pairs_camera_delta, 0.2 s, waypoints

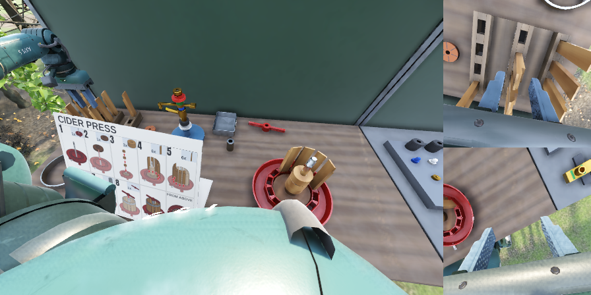R 478 92 214, 10 42 90, 93 29 -24, 66. L -511 -167 617, -1 65 76, -100 -5 3, 36. Base. Head 22 50. Camera 535, 0 -64 -77

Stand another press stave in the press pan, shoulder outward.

R: position x=+0 y=+0 z=+0 | L: position x=+0 y=+11 z=+13 rotation rx=+0.1 ry=+0.0 rz=+0.0 grip=-16 | base forward=+0 left=+0 turn_left=+0.0 | head pan=-0.1 tilt=-0.1
